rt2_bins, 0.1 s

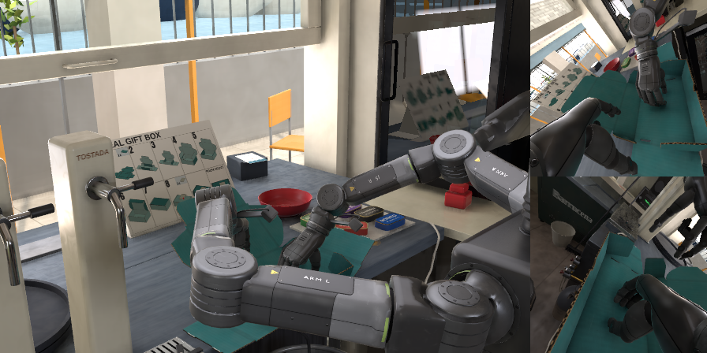R 542 -28 17, 0 0 -100, 14 99 0, 28, tips 15 25 123, 21 68 125, 4 69 125, -12 71 122, -28 74 109. L 578 137 134, 9 -11 -99, -62 77 -14, 90, tips 15 5 125, 24 -97 127, 6 -102 125, -10 -40 66, -22 -39 60. Base. Camera -379 930 729, 70 -64 -31, -68 -73 -2

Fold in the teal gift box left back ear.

0 128 128 128 128 128 128 172 128 128 128 128 128 128 128 128 128 128 128 128 128 128 128 135 126 128 132 131 115 61 128 125 128 128 128 128 128 132 128 128 128 128 128 128 128 128 128 128
